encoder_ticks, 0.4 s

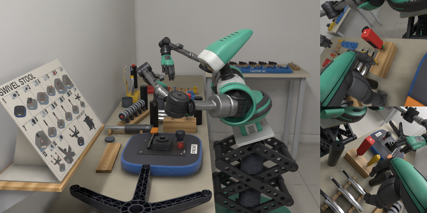R joints 131 74 -82 96 137 -107 -65, 440 -305 278, -1 -2 -100, -26 97 -2, 41, tips 15 19 125, 24 74 125, 6 75 126, -10 40 66, -22 39 60. L joints 118 32 -78 92 132 -87 -63, 469 9 221, 2 -4 -100, 62 79 -2, 76, tips 15 -1 125, 24 -92 125, 6 -92 125, -9 -40 66, -21 -39 59. Torso joints 95. Base. Camera 291 1719 777, 10 -94 -32, -99 -10 -2
3534,2888,1118,3140,3604,834,1303,41,15,19,125,24,74,125,6,75,126,-10,40,66,-22,39,60,3392,2415,1157,3094,3545,1057,1326,76,15,-1,125,24,-92,125,6,-92,125,-9,-40,66,-21,-39,59,95,0,0,2048

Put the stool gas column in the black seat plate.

3533,2889,1117,3141,3603,835,1302,40,15,19,125,24,74,125,6,75,126,-10,40,66,-21,39,60,3362,2371,1105,3008,3475,1155,1380,76,15,-1,125,24,-93,125,6,-93,125,-9,-40,66,-22,-39,59,96,0,0,2048
